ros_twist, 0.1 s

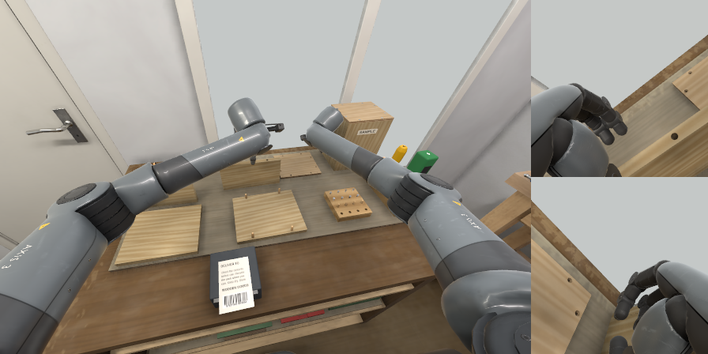R 794 -337 95, 3 -29 -96, 100 -5 5, 7, tips 17 29 108, 25 63 109, 6 44 75, -13 40 66. L 691 -39 165, 0 -1 -100, -100 -4 0, 50, tips 17 -14 124, 27 -80 124, 6 -80 124, -16 -81 121. Base. Head -8 43. Camera 133 -11 574, 73 -10 -68, -14 -99 0

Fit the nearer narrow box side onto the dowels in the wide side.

right_twist: {linear: {x: 0.000, y: 0.000, z: 0.000}, angular: {x: 0.00, y: 0.00, z: 0.00}}
right_gripper: {position: 0.008}
right_thumb: {thumb_x: 0.000, thumb_y: 0.000, thumb_z: 0.000}
right_index: {index_x: 0.000, index_y: 0.000, index_z: 0.000}
right_middle: {middle_x: 0.000, middle_y: 0.000, middle_z: 0.000}
right_ring: {ring_x: 0.000, ring_y: 0.000, ring_z: 0.000}
left_twist: {linear: {x: 0.000, y: 0.000, z: 0.000}, angular: {x: 0.00, y: 0.00, z: 0.00}}
left_gripper: {position: 0.050}
left_thumb: {thumb_x: 0.000, thumb_y: 0.000, thumb_z: 0.000}
left_index: {index_x: 0.000, index_y: 0.000, index_z: 0.000}
left_middle: {middle_x: 0.000, middle_y: 0.000, middle_z: 0.000}
left_ring: {ring_x: 0.000, ring_y: 0.000, ring_z: 0.000}
cmd_vel: {linear: {x: 0.000, y: 0.000}, angular: {z: 0.00}}
head: {pan: 0.00, tilt: 0.00}
